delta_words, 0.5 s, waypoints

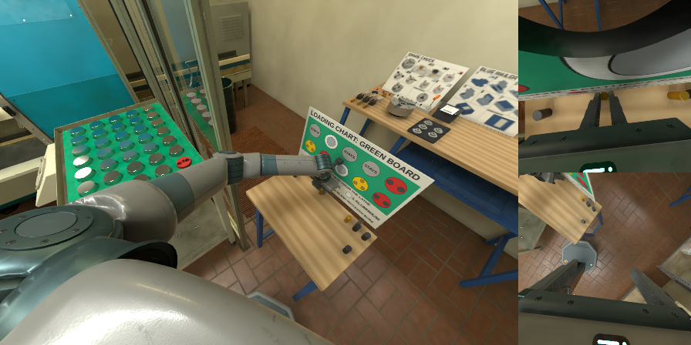R 442 279 23, 0 100 0, 91 0 -42, 128. L 305 727 498, 30 93 22, 60 0 -80, 19. Base. Head 25 50. Camera 763, 0 77 64, 100 0 0

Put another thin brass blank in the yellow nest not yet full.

R right 0 L left 25 up 75 near 14 tipaway 0 close 19 B500500500
